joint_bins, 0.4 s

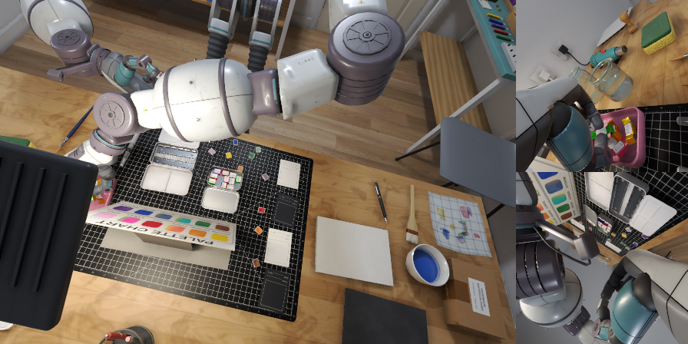R joints 41 55 -37 121 143 -39 87, 539 -54 230, 7 77 64, 7 64 -77, 3, tips 24 41 133, 27 74 135, 9 56 78. L joints 110 17 -108 90 33 -42 51, 790 -165 36, 29 6 -96, -64 76 -15, 2, tips 26 -42 134, 27 -72 136, 9 -56 79. Torso joints 422. Base. Camera 948 177 654, -49 5 -87, -21 96 17

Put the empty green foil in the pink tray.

128 128 128 128 128 128 128 0 128 128 128 128 128 128 128 128 128 128 128 128 128 128 128 128 7 128 135 131 127 120 132 128 128 128 128 128 128 128
